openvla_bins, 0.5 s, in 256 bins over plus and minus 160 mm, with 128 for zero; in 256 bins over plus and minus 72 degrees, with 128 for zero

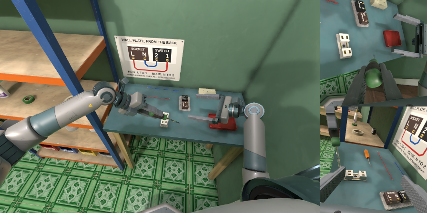R 178 -2 756, -84 -10 53, 40 -78 49, 128. L -13 38 681, 72 33 61, 70 -34 -63, 29. Base. Head -17 49. Camera 723, 0 -65 -76

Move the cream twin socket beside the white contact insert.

155 103 165 120 150 153 255 84 116 111 124 112 142 37 128 128 128 128 128
